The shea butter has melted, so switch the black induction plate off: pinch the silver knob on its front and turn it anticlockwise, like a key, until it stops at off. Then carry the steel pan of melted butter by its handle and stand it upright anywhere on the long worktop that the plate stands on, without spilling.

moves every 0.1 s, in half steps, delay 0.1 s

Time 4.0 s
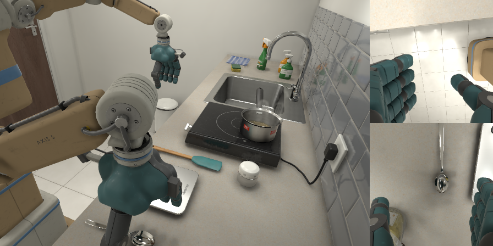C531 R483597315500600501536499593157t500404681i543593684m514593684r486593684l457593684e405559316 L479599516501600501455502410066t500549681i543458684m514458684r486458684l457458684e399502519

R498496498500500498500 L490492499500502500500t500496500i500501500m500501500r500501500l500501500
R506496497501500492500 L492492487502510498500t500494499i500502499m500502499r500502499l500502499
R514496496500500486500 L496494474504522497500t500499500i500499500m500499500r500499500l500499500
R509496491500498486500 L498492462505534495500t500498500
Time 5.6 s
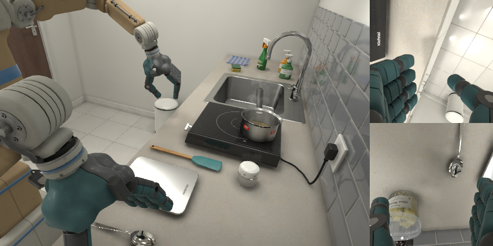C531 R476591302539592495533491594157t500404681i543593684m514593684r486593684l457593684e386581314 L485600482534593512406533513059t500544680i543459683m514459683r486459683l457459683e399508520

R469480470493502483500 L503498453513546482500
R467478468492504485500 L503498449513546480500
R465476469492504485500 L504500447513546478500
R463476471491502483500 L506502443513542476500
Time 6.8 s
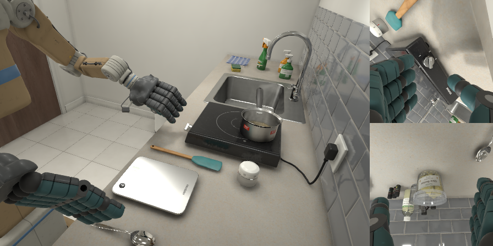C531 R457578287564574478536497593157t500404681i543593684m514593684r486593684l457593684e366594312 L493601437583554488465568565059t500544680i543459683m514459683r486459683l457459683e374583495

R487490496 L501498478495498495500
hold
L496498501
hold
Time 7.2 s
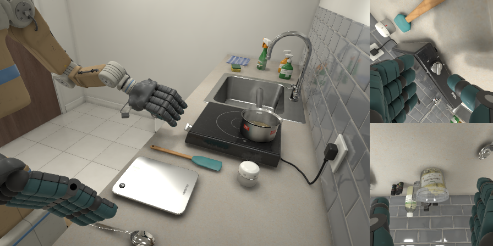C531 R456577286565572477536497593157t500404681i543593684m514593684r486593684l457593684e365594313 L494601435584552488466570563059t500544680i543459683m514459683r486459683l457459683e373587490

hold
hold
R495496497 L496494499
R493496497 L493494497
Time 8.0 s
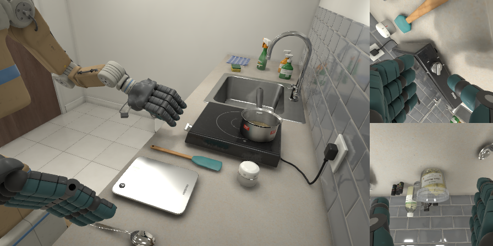C531 R456576286565572477536497593157t500404681i543593684m514593684r486593684l457593684e365594312 L493601434584552488466570563059t500544680i543459683m514459683r486459683l457459683e373587490

Lt500501500i500506501m500506501r500506501l500506501
Li500512498m500512498r500512498l500512498
Li500512498m500512498r500512498l500512498
Li500512497m500512497r500512497l500512497
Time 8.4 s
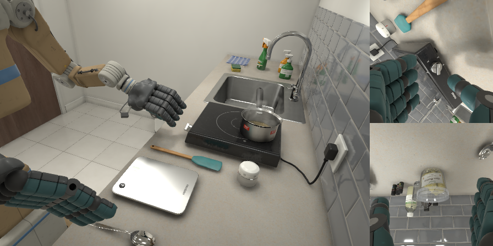C531 R456577286565572477536497593157t500404681i543593684m514593684r486593684l457593684e365594312 L493601434584552488466570563049t500545680i543469682m514469682r486469682l457469682e373587490

Li500512497m500512497r500512497l500512497
Li500511497m500511497r500511497l500511497
Li500511496m500511496r500511496l500511496
Li500511496m500511496r500511496l500511496
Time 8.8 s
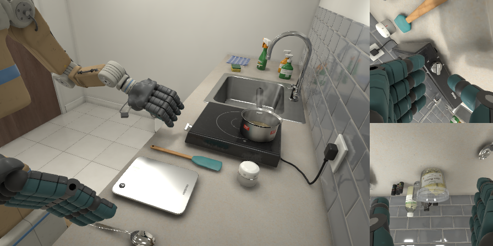C531 R456577286565572477536497593157t500404681i543593684m514593684r486593684l457593684e365594312 L493601435584552488466570563038t500545680i543481679m514481679r486481679l457481679e373587490

Li500511496m500511496r500511496l500511496
Li500510496m500510496r500510496l500510496
Li500510496m500510496r500510496l500510496
Li500509496m500509496r500509496l500509496
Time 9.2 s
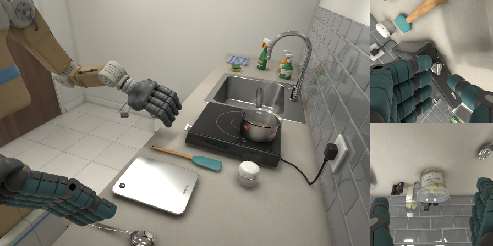C531 R456577286565572477536497593157t500404681i543593684m514593684r486593684l457593684e365594312 L493601434584552488466570563026t500545680i543493675m514493675r486493675l457493675e373587490

Li500508497m500508497r500508497l500508497
L500498498i500508497m500508497r500508497l500508497
L508502497i500507497m500507497r500507497l500507497
L518510495i500507497m500507497r500507497l500507497
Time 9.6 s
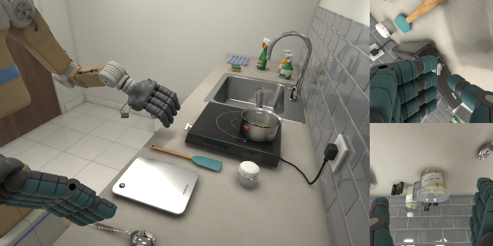C531 R456576286565572477536497593157t500404681i543593684m514593684r486593684l457593684e365594312 L494601434584552488466570563017t500545680i543502671m514502671r486502671l457502671e373588489

L523514493498500500500i500507497m500507497r500507497l500507497
L527516492i500505498m500505498r500505498l500505498
L527518494
L527516494
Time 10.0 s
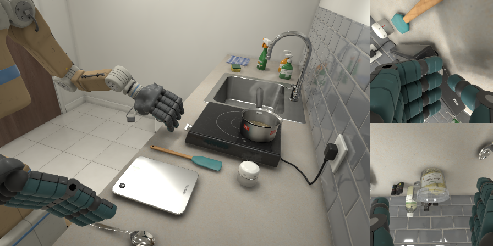C531 R456577286565572477536497593157t500404681i543593684m514593684r486593684l457593684e365594312 L501606433584552487466570562011t500545680i543508668m514508668r486508668l457508668e377590485

L525514492
L521508491
L515504494498500500500
L511500494
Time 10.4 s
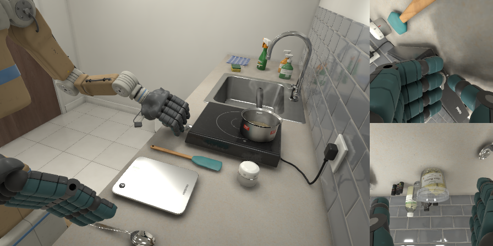C531 R456577286565572477536497593157t500404681i543593684m514593684r486593684l457593684e365594312 L506609432584552487466571562011t500545680i543508668m514508668r486508668l457508668e380592481

L507498495
hold
L500496498
hold
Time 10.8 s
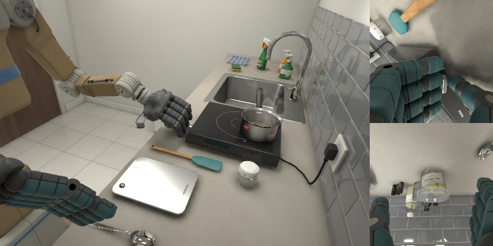C531 R456577286565572477536497593157t500404681i543593684m514593684r486593684l457593684e365594312 L508609431584552487466571562011t500545680i543509668m514509668r486509668l457509668e382592480

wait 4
L498496500
hold
hold
Lt500494500
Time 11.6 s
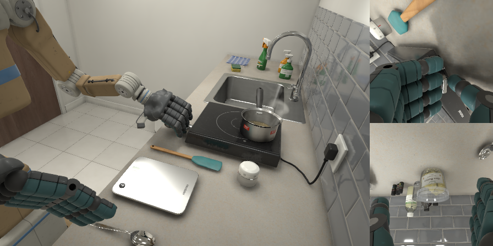C531 R456577286565572477536497593157t500404681i543593684m514593684r486593684l457593684e365594312 L508609431584552487466571562009t500544680i543509668m514509668r486509668l457509668e382592480

Lt500487500
hold
Lt500488500
Lt500487500
L499490496t500486499
Lt500485498
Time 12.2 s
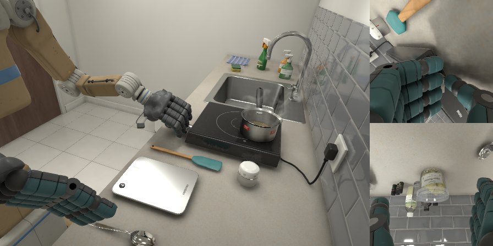C531 R456576286565572477536497593157t500404681i543593684m514593684r486593684l457593684e365594311 L507610432584553487465570562002t500536682i543508668m514508668r486508668l457508668e381592480

Lt500483496
Lt500481495
Lt500481494
Lt500481494
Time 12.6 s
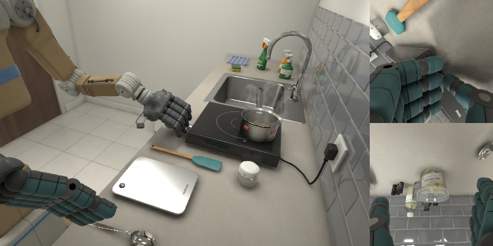C531 R456577286565572477536497593157t500404681i543593684m514593684r486593684l457593684e365594311 L507610432584553487464570561000t500534681i543508668m514508668r486508668l457508668e381592480

Lt500481494i500501499m500501499r500501499l500501499
Li500502499m500502499r500502499l500502499
L503486495492498499500i500503499m500503499r500503499l500503499
L504486499484496504500
L504484499475494508500
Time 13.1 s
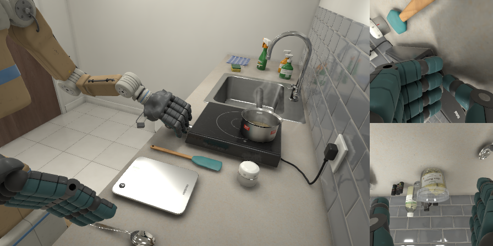C531 R456577286565572477536497593157t500404681i543593684m514593684r486593684l457593684e365594311 L507610432583554485462573556000t500533681i543508669m514508669r486508669l457508669e382591482

L506484501469492509500t500492498i500501499m500501499r500501499l500501499
L507484503467492509500t500488497
L507484503467492511500t500483495i500501498m500501498r500501498l500501498
L507482503467492511500t500481494m500502498
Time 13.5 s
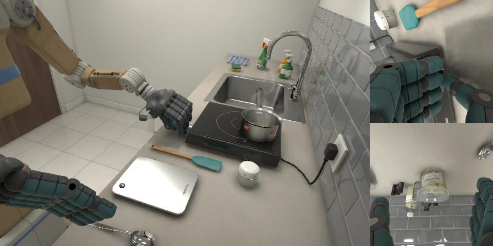C531 R456577286565572477536497593157t500404681i543593684m514593684r486593684l457593684e365594312 L508609433579557477452581534000t500534681i543508668m514508668r486508668l457508668e386584491

L507482503467492509500i500502498r500502498l500502498
L505482503467492509500t500481494
L505482505467492509500
L507482505467492509500
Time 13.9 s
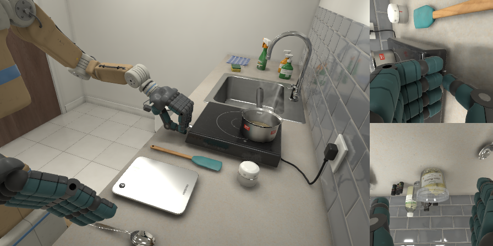C531 R456577286565572477536497593157t500404681i543593684m514593684r486593684l457593684e365594311 L509609434575557467443581510000t500533681i543508668m514508668r486508668l457508668e388577498

L507484505467492511500
L507484505467492509500
L507484505467492509500
L507484505467492509500t500492499i500501501m500501501r500501501l500501501
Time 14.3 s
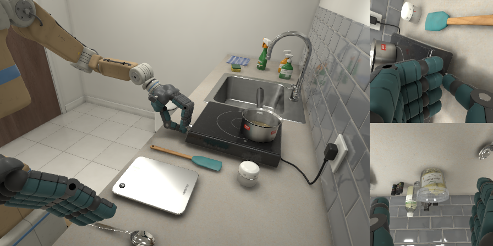C531 R456577286565572477536497593157t500404681i543593684m514593684r486593684l457593684e365594311 L509608435572555457435575486000t500533681i543508668m514508668r486508668l457508668e388572503

L507484507467492509500t500488498
L507486507467492511500t500484496i500502501m500502501r500502501l500502501
L507488507467492511500t500482496
L507488507467490509500t500481494i500500499m500500499r500500499l500500499
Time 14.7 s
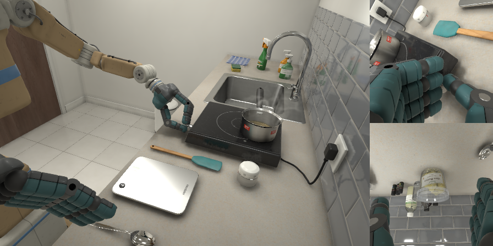C531 R456577286565572477536497593157t500404681i543593684m514593684r486593684l457593684e365594311 L510608437569550448429561465000t500534682i543509669m514509669r486509669l457509669e388568506

L507488509467490509500t500481494
L507488509467490509500i500499498m500499498r500499498l500499498
L507490509467490509500t500481494
L507492509467490509500i500500498m500500498r500500498l500500498
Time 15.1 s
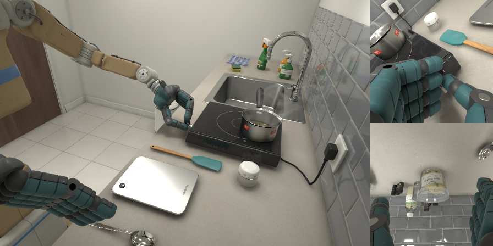C531 R456577286565572477536497593157t500404681i543593684m514593684r486593684l457593684e365594311 L510608438569542441427543446000t500532681i543507668m514507668r486507668l457507668e387568506

L507492509467492509500t500481494i500502498m500502498r500502498l500502498
L507494509467492511500i500503499m500503499r500503499l500503499
L505496509471490508500
L505496507477492505500
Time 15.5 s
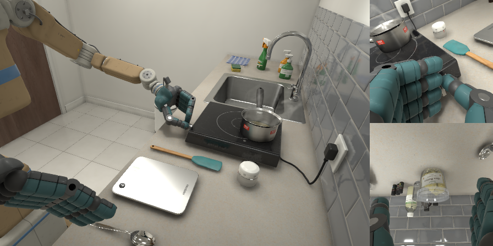C531 R456577286565572477536497593157t500404681i543593684m514593684r486593684l457593684e365594311 L511608440569533435428523435000t500531680i543508668m514508668r486508668l457508668e387570505

L505496507482494505500t500496500i500501501m500501501r500502501l500501501
L505494505490496503500t500493499i500502501m500502501l500502501
Lt500490499i500503501m500503501r500503501l500503501
Lt500486498
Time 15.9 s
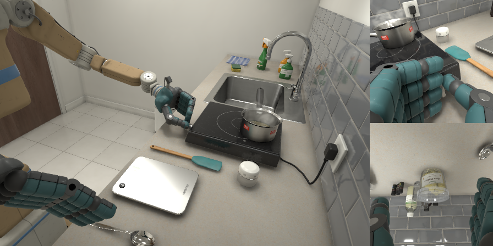C531 R456577286565572477536497593157t500404681i543593684m514593684r486593684l457593684e365594312 L511608440569530434429515431000t500533682i543509669m514509669r486509669l457509669e386571505

Lt500483496
Lt500486496i500500499m500500499r500500499l500500499
L500494502t500496498i500500499m500500499r500500499l500500499
L497492505t500501500i500499500m500499500l500499500
L485488508t500502500i500499500m500499500r500499500l500499500
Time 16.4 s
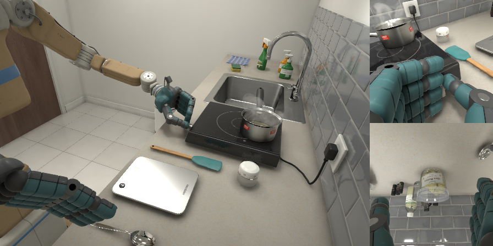C531 R456577286565572477536497593157t500404681i543593684m514593684r486593684l457593684e365594311 L511608441570530435429515431000t500534682i543509669m514509669r486509669l457509669e386570505

L472480514502500500500t500502500i500498501m500498501r500498501l500498501
L462468518512508498500t500502500i500497501m500497501r500497501l500497501
L464452519524516496500t500505499i500484506m500484506r500484506l500484506
L484430529531514504500t500508499i500469511m500469511r500469511l500469511
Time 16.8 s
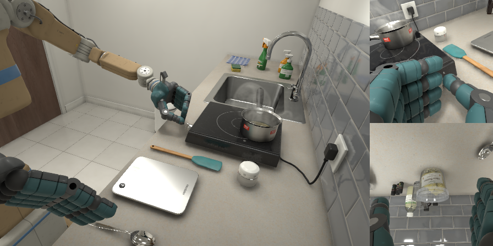C531 R456576286565572477536497593157t500404681i543593684m514593684r486593684l457593684e365594311 L504602445566535434426522437006t500537682i543505670m514505670r486505670l457505670e384558514

L508412539530506514500t500513499i500461512m500461512r500461512l500461512
L542414538511488521500i500469509m500469509r500469509l500469509
L570428534485466524500t500507499i500478504m500478504r500478504l500478504
L579444531467454523500t500502499i500487502m500487502r500487502l500487502
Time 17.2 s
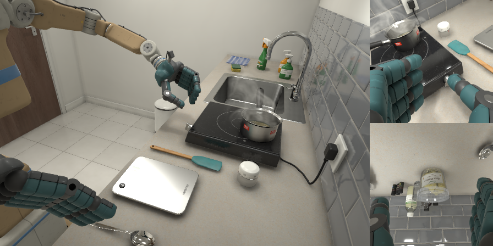C531 R456577286565572477537497593157t500404681i543593684m514593684r486593684l457593684e365594311 L513587453565550443428515432054t500547681i543467683m514467683r486467683l457467683e394534520

L577454527459452522500t500498499i500492501m500492501r500492501l500492501
L570464522453452521500
L567470516450452517500
L567472514450452516500t500498500
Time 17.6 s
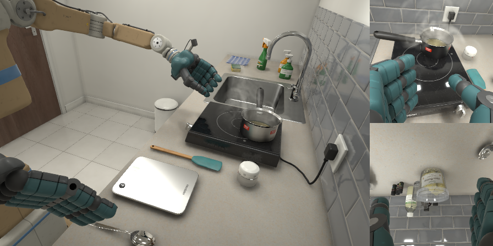C531 R456576286565572477536497593157t500404681i543593684m514593684r486593684l457593684e365594311 L530579458576544452457478412060t500546680i543460683m514460683r486460683l457460683e401541516

L567474512448454516500i500499500m500499500r500499500l500499500
L567476512445456514500
L568478510443458514500
L570480508443460512500
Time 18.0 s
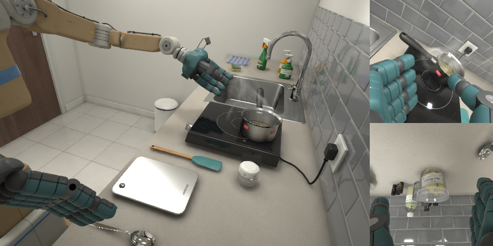C531 R456577286565572477536497593157t500404681i543593684m514593684r486593684l457593684e365594311 L546573462584537461491439421060t500545680i543459683m514459683r486459683l457459683e409550508

L571484504443460512500
L568494494445464512500
L562502483447468512500
L550506481459476510500
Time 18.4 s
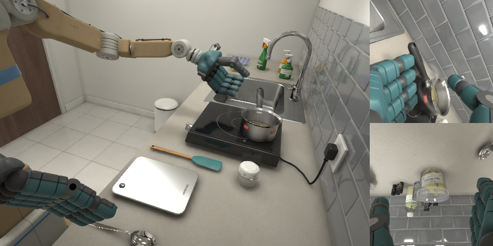C531 R456577286565572477536497593157t500404681i543593684m514593684r486593684l457593684e365594311 L562572462590532470516413454060t500545680i543459683m514459683r486459683l457459683e420558496

L536504483471482506500
L517502489484490504500
L501498494
hold
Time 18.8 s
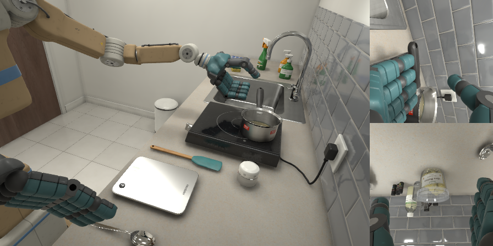C531 R456577286565572477536497593157t500404681i543593684m514593684r486593684l457593684e365594311 L568573460591531473522408468060t500545680i543459683m514459683r486459683l457459683e425560490

hold
hold
hold
Lt500488501i500488501m500488501r500488501l500488501
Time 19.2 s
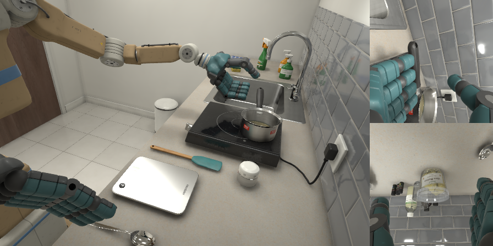C531 R456577286565572477536497593157t500404681i543593684m514593684r486593684l457593684e365594311 L568573460591531473522408468060t500545680i543459683m514459683r486459683l457459683e425560490

Lt500486500
Lt500481496i500488501m500488501r500488501l500488501
Lt500481495i500488500m500488500r500488500l500488500
Lt500481495i500488500m500488500r500488500l500488500
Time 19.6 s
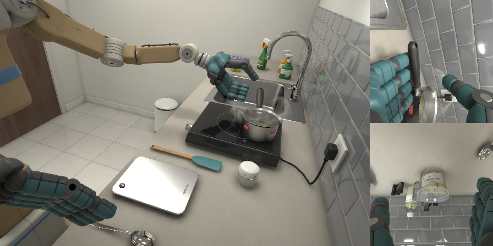C531 R456577286565572477536497593157t500404681i543593684m514593684r486593684l457593684e365594311 L568573460591531473522408468057t500529679i543446685m514446685r486446685l457446685e425560490

Lt500482493i500488499m500488499r500488499l500488499
Lt500482492i500488499m500488499r500488499l500488499
Lt500483492i500489499m500489499r500489499l500489499
Lt500484492
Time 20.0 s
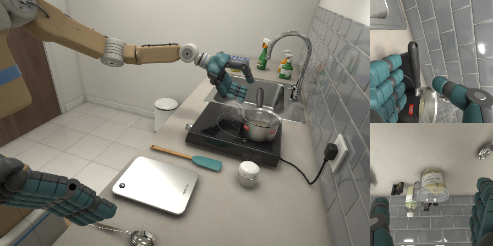C531 R456577286565572477536497593157t500404681i543593684m514593684r486593684l457593684e365594311 L568573460591531473522408468053t500511672i543432684m514432684r486432684l457432684e425560490

Lt500486494i500494500m500494500r500494500l500494500
Lt500487494i500496500m500496500r500496500l500496500
Lt500488495i500497500m500497500r500497500l500497500
Lt500488495
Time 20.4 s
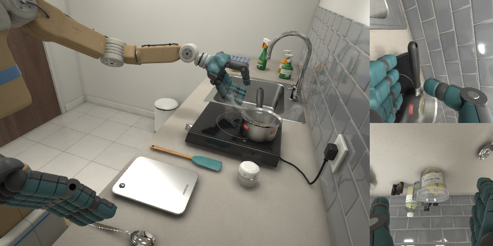C531 R456577286565572477536497593157t500404681i543593684m514593684r486593684l457593684e365594311 L568573460591531473522408468045t500497666i543426684m514426684r486426684l457426684e425560490

Lt500489495
Lt500489494
L494494499t500489494
Lt500491494
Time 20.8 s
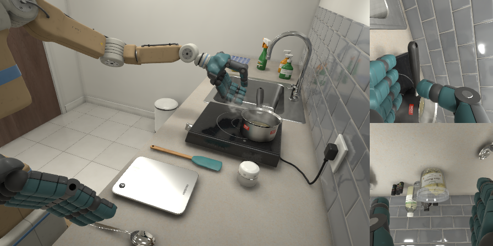C531 R456577286565572477536497593157t500404681i543593684m514593684r486593684l457593684e365594311 L568573460591531473522408468034t500486661i543426684m514426684r486426684l457426684e425560490

hold
hold
L507498493
L521502489
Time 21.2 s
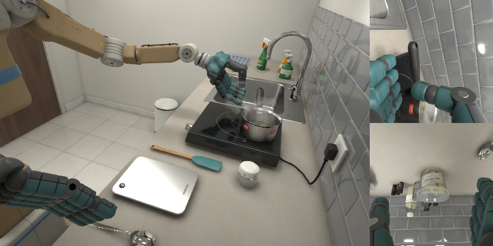C531 R456576286565572477536497593157t500404681i543593684m514593684r486593684l457593684e365594311 L568573460591531473522408468029t500480657i543426684m514426684r486426684l457426684e426560489

L532508485
L540510484
L542510482
L540510482
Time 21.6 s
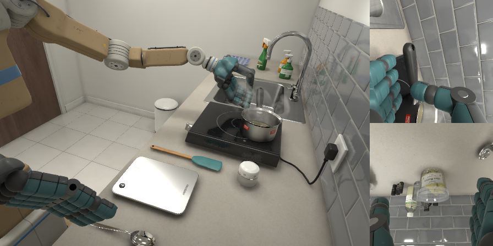C531 R456577286565572477536497593157t500404681i543593684m514593684r486593684l457593684e365594311 L578576456591531472522408468028t500480656i543426684m514426684r486426684l457426684e434560479

L536510485
L532508487
L525504490
L515500492
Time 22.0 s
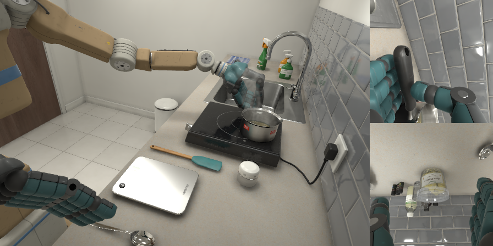C531 R456577286565572477536497593157t500404681i543593684m514593684r486593684l457593684e365594311 L587579454591531472522408468028t500480656i543426684m514426684r486426684l457426684e442555469

hold
L493494497
L492494499
hold
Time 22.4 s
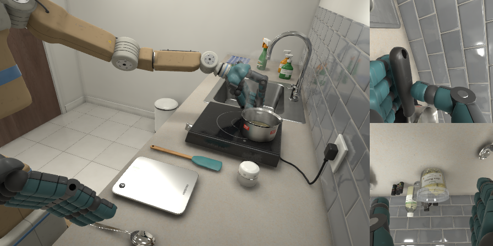C531 R456577286565572477536497593157t500404681i543593684m514593684r486593684l457593684e365594312 L588580454591531473522408468028t500480656i543426684m514426684r486426684l457426684e444554467

hold
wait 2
L490492498
L487490496
hold
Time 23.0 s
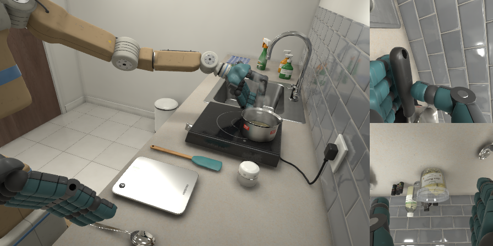C531 R456577286565572477536497593157t500404681i543593684m514593684r486593684l457593684e365594311 L588580453591531473522408468028t500480656i543426684m514426684r486426684l457426684e443555468

hold
hold
Li500512502m500512502r500512502l500512502
hold
